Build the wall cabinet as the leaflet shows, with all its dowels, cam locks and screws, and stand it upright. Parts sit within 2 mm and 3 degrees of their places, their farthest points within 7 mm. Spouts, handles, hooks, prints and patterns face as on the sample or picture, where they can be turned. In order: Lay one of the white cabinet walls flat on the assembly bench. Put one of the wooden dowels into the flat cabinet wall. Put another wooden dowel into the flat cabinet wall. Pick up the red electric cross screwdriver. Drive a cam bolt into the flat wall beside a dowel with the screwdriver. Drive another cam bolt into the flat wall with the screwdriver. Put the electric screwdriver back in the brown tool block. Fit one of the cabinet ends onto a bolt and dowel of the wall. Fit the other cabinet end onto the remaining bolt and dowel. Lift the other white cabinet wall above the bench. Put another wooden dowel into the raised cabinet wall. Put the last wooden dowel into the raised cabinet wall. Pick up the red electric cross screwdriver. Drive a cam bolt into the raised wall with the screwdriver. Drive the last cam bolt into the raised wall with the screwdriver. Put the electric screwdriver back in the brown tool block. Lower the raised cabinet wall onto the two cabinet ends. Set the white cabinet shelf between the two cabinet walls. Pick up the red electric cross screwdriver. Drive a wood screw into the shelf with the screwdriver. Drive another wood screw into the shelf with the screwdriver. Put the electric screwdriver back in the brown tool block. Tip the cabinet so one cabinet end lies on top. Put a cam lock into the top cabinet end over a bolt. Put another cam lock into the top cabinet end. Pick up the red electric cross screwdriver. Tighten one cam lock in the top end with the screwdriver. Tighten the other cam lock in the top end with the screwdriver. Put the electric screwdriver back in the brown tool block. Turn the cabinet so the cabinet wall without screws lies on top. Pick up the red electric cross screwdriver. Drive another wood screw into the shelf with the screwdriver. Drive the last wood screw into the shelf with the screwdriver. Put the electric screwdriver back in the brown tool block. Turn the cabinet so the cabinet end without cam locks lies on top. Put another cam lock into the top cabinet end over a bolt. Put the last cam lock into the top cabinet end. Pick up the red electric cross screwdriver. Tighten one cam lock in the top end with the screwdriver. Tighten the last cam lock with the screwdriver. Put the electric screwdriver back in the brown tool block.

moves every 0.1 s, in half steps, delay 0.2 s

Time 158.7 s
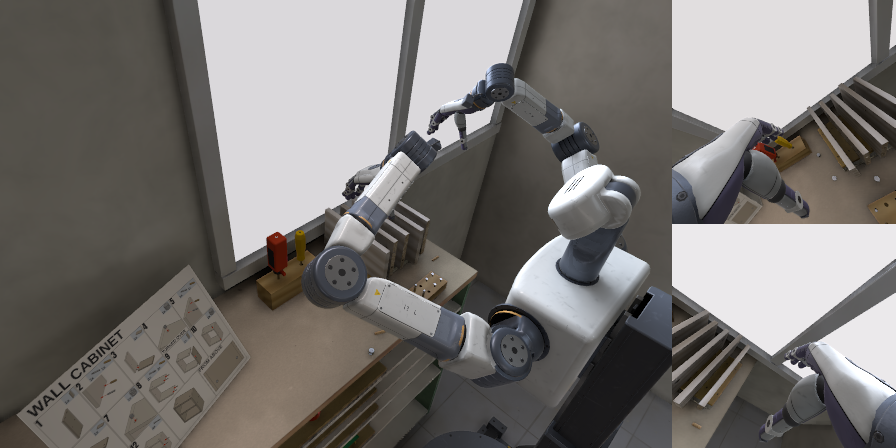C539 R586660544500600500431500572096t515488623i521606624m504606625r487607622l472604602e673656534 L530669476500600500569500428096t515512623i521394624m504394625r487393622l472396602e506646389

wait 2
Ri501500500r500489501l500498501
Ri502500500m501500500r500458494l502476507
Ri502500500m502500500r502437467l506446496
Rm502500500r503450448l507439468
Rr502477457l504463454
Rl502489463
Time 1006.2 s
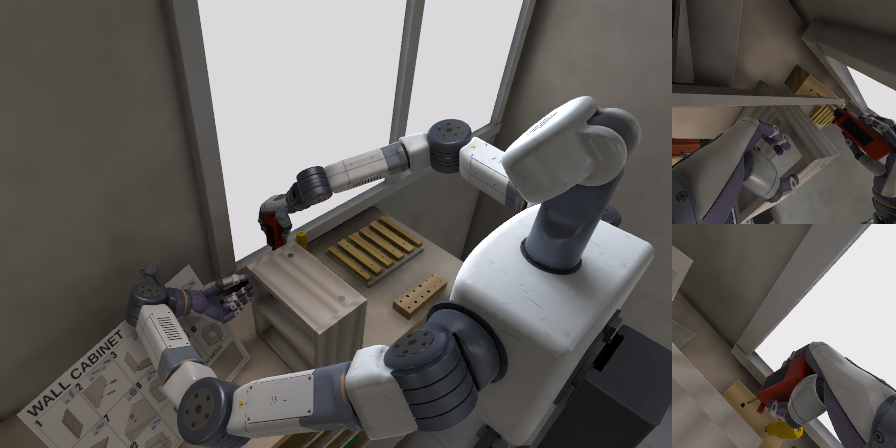C539 R468698478496600503415495552036t516518624i520569625m504568626r487563622l472564609e571631480 L456698432587480546487402483037t515479624i523427625m507428625r490459566l479461560e463672340

hold
R502494499
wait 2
R502498499
hold
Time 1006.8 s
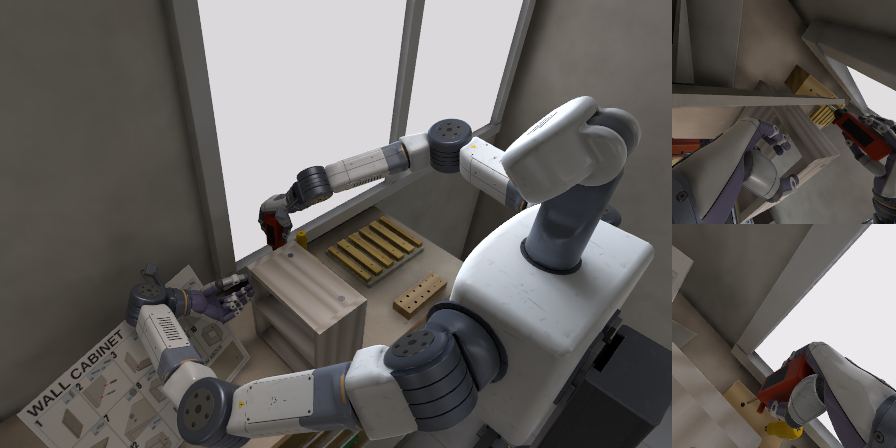C539 R468698478496600503415495552036t516518624i520569625m504568626r487563622l472564609e571630480 L456698432587480546487402483037t515479624i523427625m507428625r490459566l479461560e463672340

L500500500
R503502503
R505510506
R505516509
R503518503
R501514502t499535489r500499500
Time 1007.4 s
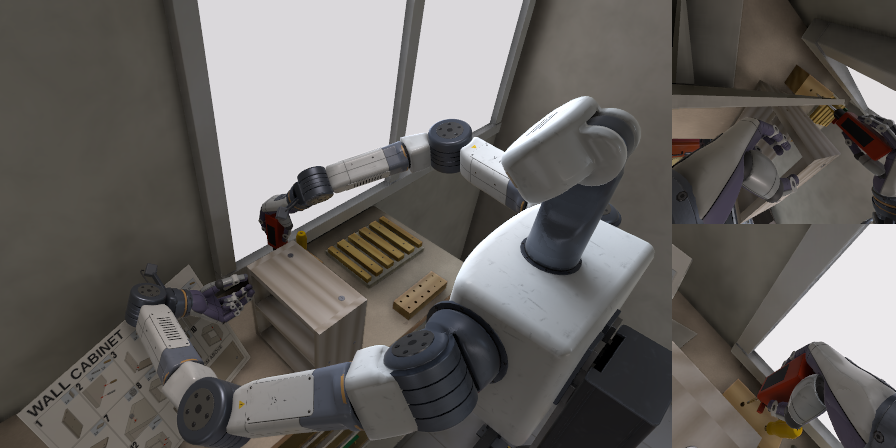C539 R469699478496600503415495552036t516518624i520569625m504568626r487563622l472564609e571631481 L456698432587480546487402483037t515479624i523427625m507428625r490459566l479461560e463672340

R499512498
R500508500
R500506497
R502504499
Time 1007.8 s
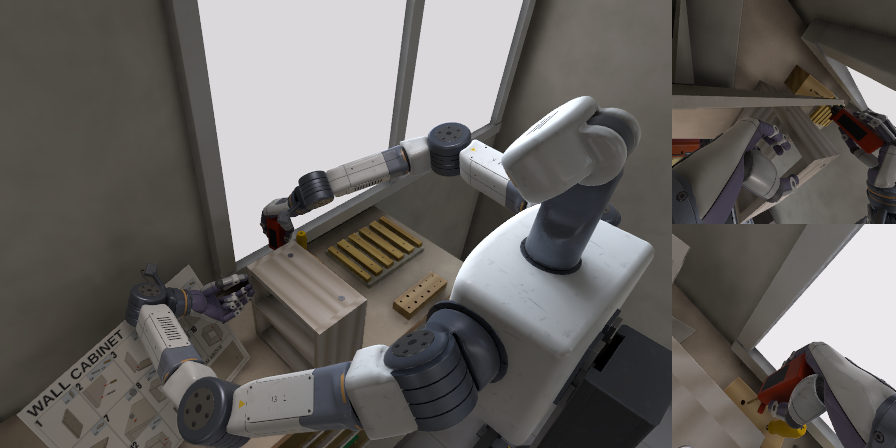C539 R469702479496600503415495552036t515518624i520569625m504569626r487563622l472564609e571633481 L456698432587480546487402483037t515479624i523427625m507428625r490459566l479461560e463672340

R500504500
hold
hold
hold
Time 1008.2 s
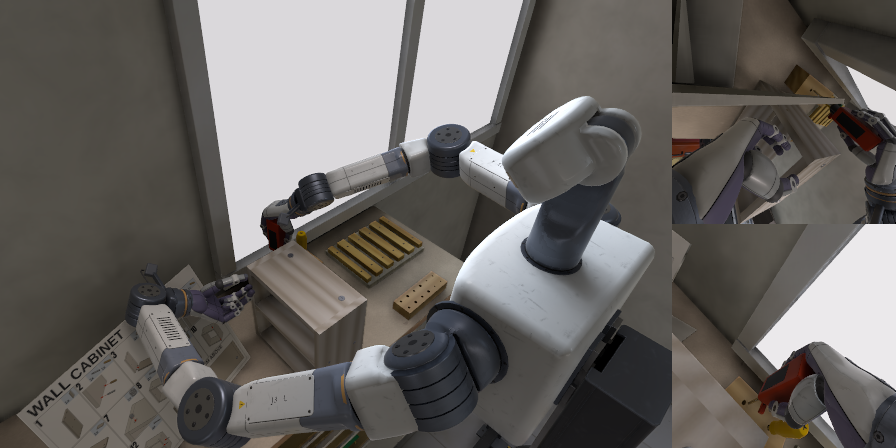C539 R469703479496600503415495552036t514518624i520569625m504569626r487563622l472564609e571634480 L456698432587480546487402483037t515479624i523427625m507428625r490459566l479461560e463672340

R501498502
R504494502
R503494503
Rt502535489m500483492
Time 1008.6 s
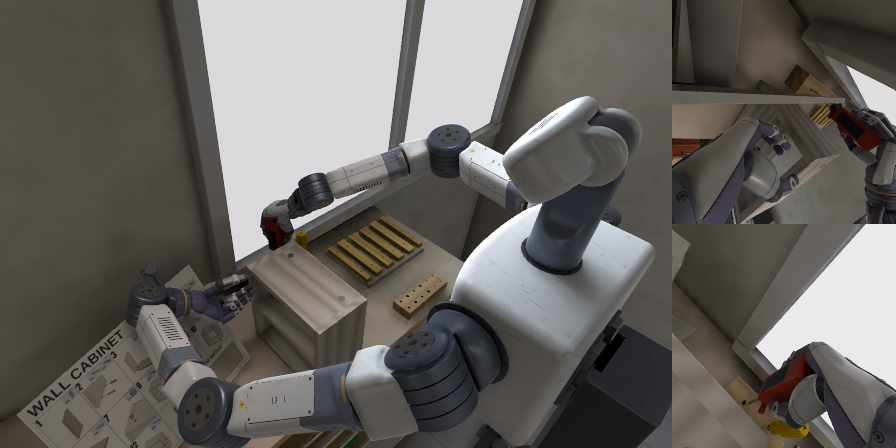C539 R469703479496600503415495552036t514518624i521569625m504569626r487563622l472564609e571634480 L456698432587480546487402483037t515479624i523427625m507428625r490459566l479461560e463672340

R500498500
R500502497
R502504499
R500504500
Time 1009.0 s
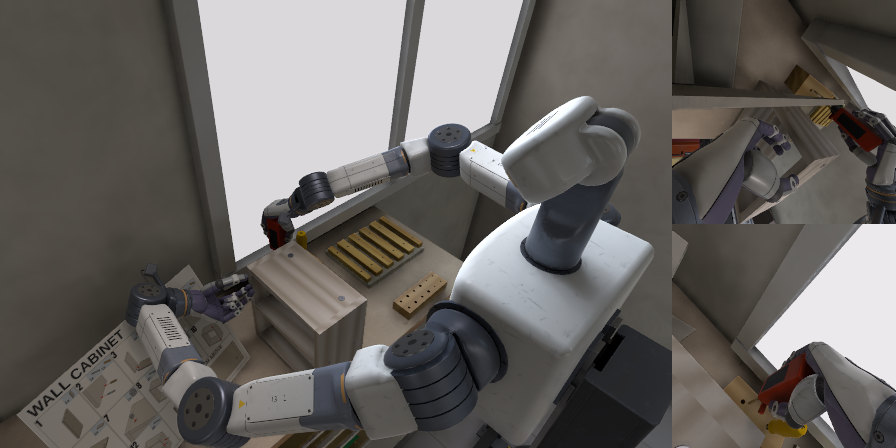C539 R470703480496600503415495552036t514518624i520569625m504569625r487563622l472564609e572634481 L456698432587480546487402483037t515479624i523427625m507428625r490459566l479461560e463672340

hold
hold
R497498497
R495494494
R493494495
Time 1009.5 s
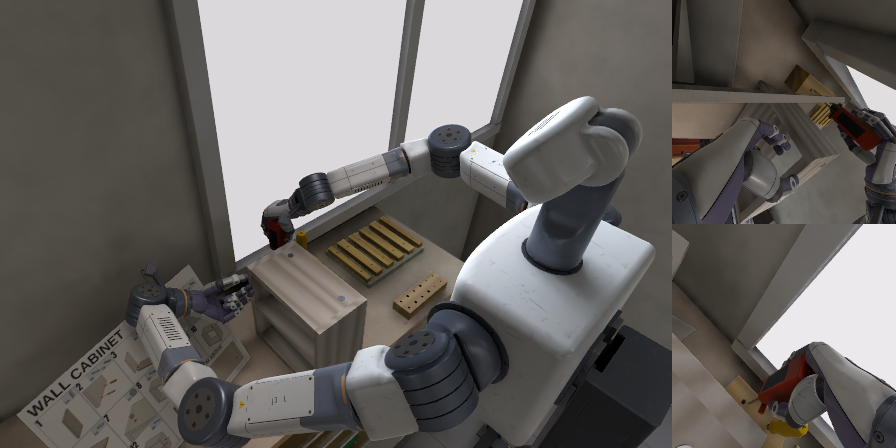C539 R470703479496600503415495552036t514518624i520569625m503569625r487563622l472564609e571634481 L456698432587480546487402483037t515479624i523427625m507428625r490459566l479461560e463672340

hold
R500498500t502535489r500499500
R502502499
R502504499
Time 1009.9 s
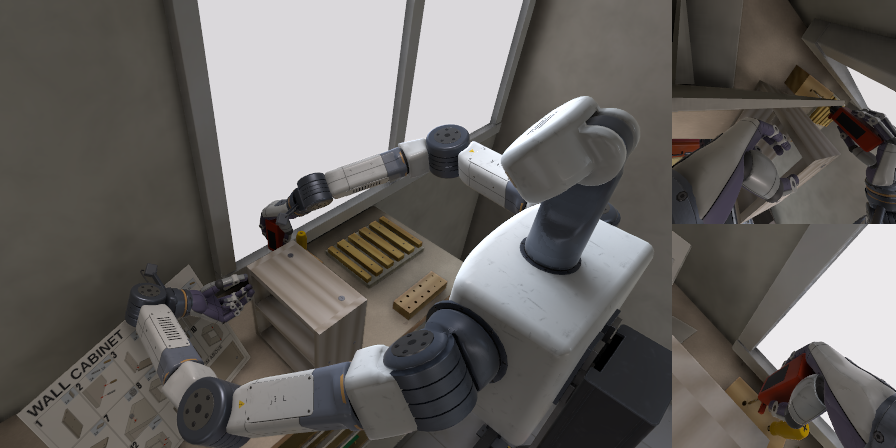C539 R469703479496600503415495552036t515518624i520569625m503569625r487563622l472564609e571634480 L456698432587480546487402483037t515479624i523427625m507428625r490459566l479461560e463672340

Rr501500501
R500504500e496492498
Rr500501501e496492498
Rt503535489r500503500
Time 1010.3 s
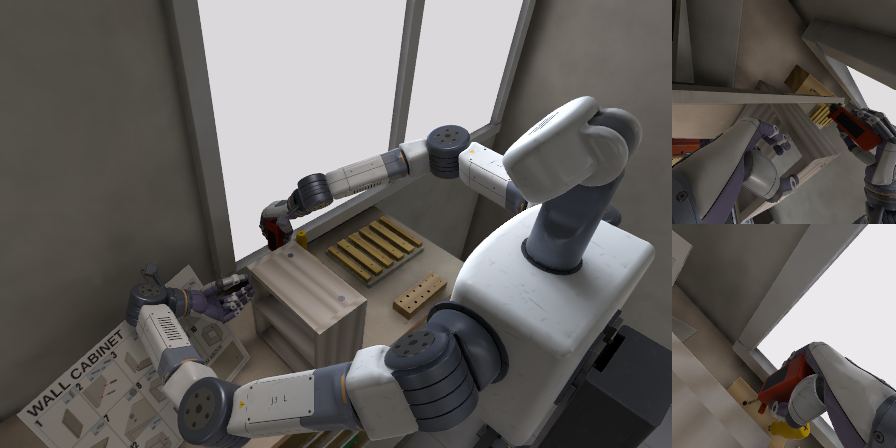C539 R469703478496600503415495552036t515518624i520569625m503569625r487563623l472564609e571634480 L456698432587480546487402483037t515479624i523427625m507428625r490459566l479461560e463672340

hold
hold
R499498506i500479493m501485494r501491497
R499494508
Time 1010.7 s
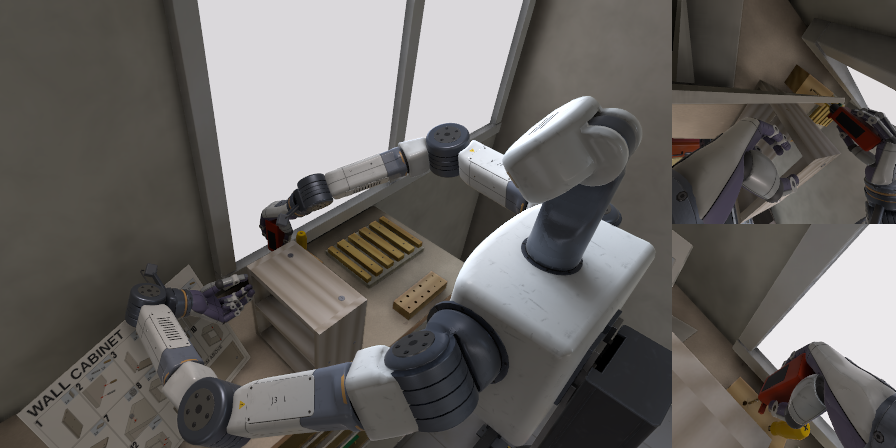C539 R469703478496600503415495552036t515518624i520569625m503569625r487566623l472564609e570633480 L456698432587480546487402483037t515479624i523427625m507428625r490459566l479461560e463672340

R499494508i500478492m501484493r500496499
Rr500499500
R500498500m501483493r500501500
R502502499
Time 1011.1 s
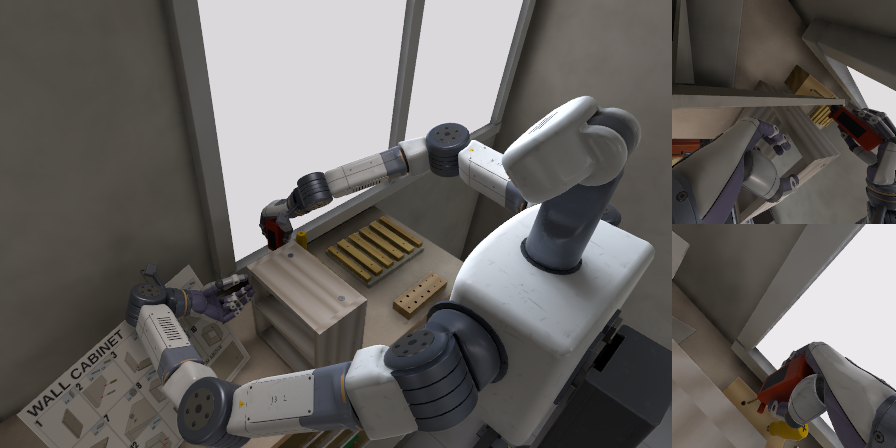C539 R469703480496600503415495552036t516518624i521569625m504569625r488562622l472564609e570633480 L456698432587480546487402483037t515479624i523427625m507428625r490459566l479461560e463672340

hold
R500502500m500484493r500497499
R500504500
hold
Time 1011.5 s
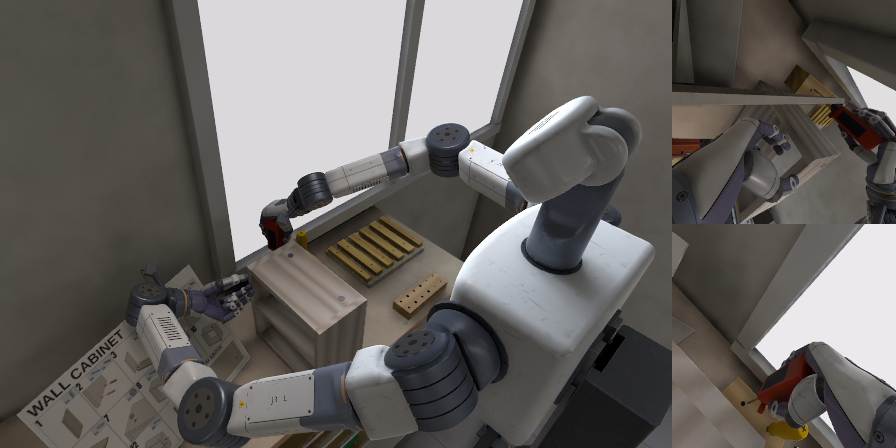C539 R469703480496600503415495552036t516518624i521569625m505569625r487564622l472564609e571633480 L456698432587480546487402483037t515479624i523427625m507428625r490459566l479461560e463672340

Rr500499500
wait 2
R505498496r501500500
R508494494
R506494495
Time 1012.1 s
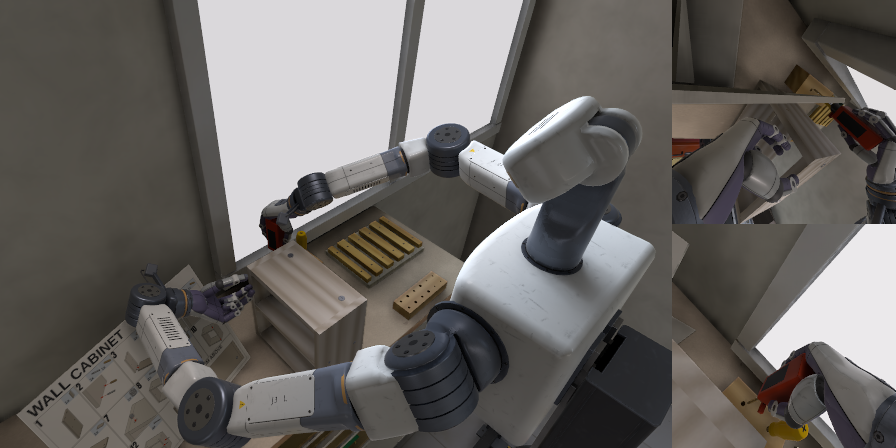C539 R469703479496600503415495552036t515518624i521569625m504569625r487563622l472564609e570633480 L456698432587480546487402483037t515479624i523427625m507428625r490459566l479461560e463672340

hold
R500498497
R500502497
R499504498
